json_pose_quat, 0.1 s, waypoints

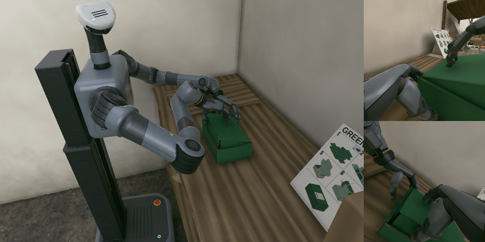R 498 2 943, 12 2 -99, 99 5 12, 78, tips 17 -1 123, 28 94 125, 6 94 124, -17 94 121. L 575 79 874, -19 -60 -78, -86 48 -16, 78, tips 16 1 123, 28 -94 125, 6 -94 124, -17 -94 121. Base. Camera 258 -936 1613, 7 82 -57, 99 -13 -6
{"right": {"position": [0.498, 0.002, 0.943], "rotation": [0.039, 0.687, 0.724, 0.048], "gripper": 0.078, "thumb": [0.017, -0.001, 0.123], "index": [0.028, 0.094, 0.125], "middle": [0.006, 0.094, 0.124], "ring": [-0.017, 0.094, 0.121]}, "left": {"position": [0.575, 0.079, 0.874], "rotation": [0.241, 0.455, -0.826, 0.229], "gripper": 0.078, "thumb": [0.016, 0.001, 0.123], "index": [0.028, -0.094, 0.125], "middle": [0.006, -0.094, 0.124], "ring": [-0.017, -0.094, 0.121]}, "base": [0.000, 0.000, 0.000]}

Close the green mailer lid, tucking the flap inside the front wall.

{"right": {"position": [0.491, -0.006, 0.945], "rotation": [0.021, 0.679, 0.734, 0.028], "gripper": 0.077, "thumb": [0.018, 0.001, 0.123], "ring": [-0.016, 0.094, 0.121]}, "left": {"position": [0.575, 0.079, 0.875], "rotation": [0.242, 0.450, -0.828, 0.229], "thumb": [0.017, 0.000, 0.123], "index": [0.028, -0.093, 0.125], "middle": [0.006, -0.095, 0.124], "ring": [-0.017, -0.095, 0.121]}, "base": [0.000, 0.000, 0.001]}
